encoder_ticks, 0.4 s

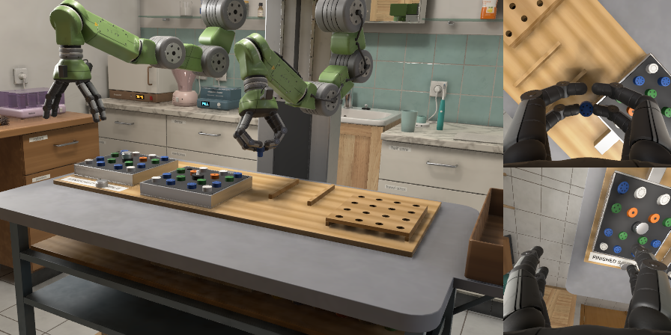R joints 18 22 66 26 119 149 -4, 581 -365 171, 0 0 -100, -26 97 0, 126, tips 18 -74 147, 18 74 147, -18 74 147, -18 -74 147. L joints -18 -24 70 77 101 144 -93, 484 158 120, 26 28 -92, 72 -70 -1, 5, tips 18 13 128, 18 -8 127, -18 -17 130, -18 15 130. Torso joints 699. Base. Camera 1613 719 390, -86 -45 -24, -47 88 3
2258,2294,2798,2339,3401,3743,1998,126,18,-74,147,18,74,147,-18,74,147,-18,-74,147,1843,1773,2841,2923,3199,3685,990,5,18,13,128,18,-8,127,-18,-17,130,-18,15,130,699,0,0,2048

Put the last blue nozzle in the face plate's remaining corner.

2258,2294,2798,2339,3402,3743,1997,126,18,-74,147,18,74,147,-18,74,147,-18,-74,147,1688,1911,2807,2788,3137,3736,1095,4,18,14,128,18,-8,127,-18,-9,126,-18,9,127,699,0,0,2048
